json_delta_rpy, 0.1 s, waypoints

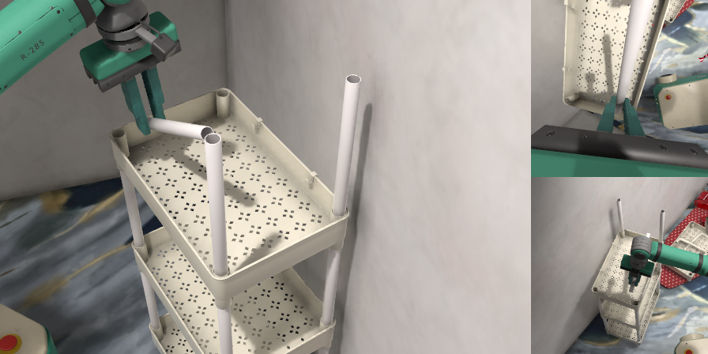R 301 -329 686, 14 0 -99, -90 41 -13, 17. Camera -336 -875 1368, 63 34 -70, 48 -88 0

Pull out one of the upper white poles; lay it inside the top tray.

{"arm": {"position": {"x": 0.8, "y": -10.3, "z": -19.5}, "rotation": {"roll": 12.6, "pitch": -3.0, "yaw": -1.7}, "grip": 0.00}}
